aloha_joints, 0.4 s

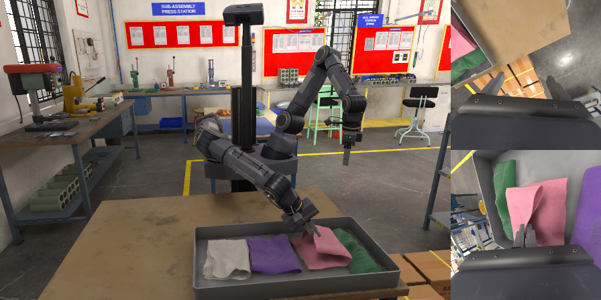R joints -1 87 42 47 -35 48 25, 631 134 78, 6 60 -80, 3 -80 -60, 3. L joints 26 11 13 108 -26 62 -121, 377 348 248, -5 0 -100, -87 50 5, 90. Torso joints 578. Base. Camera 1446 -225 665, -95 7 -32, 8 100 -3
[0.462, 0.189, 0.227, 1.882, -0.453, 1.083, -2.105, 0.82, -0.017, 1.510, 0.736, 0.826, -0.612, 0.840, 0.437, 0.02, 0.578, 0.000, 0.000, 0.000]

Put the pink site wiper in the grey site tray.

[0.462, 0.189, 0.228, 1.882, -0.453, 1.083, -2.105, 0.82, 0.044, 1.553, 0.760, 0.816, -0.598, 0.832, 0.343, 0.01, 0.578, 0.000, 0.000, 0.000]
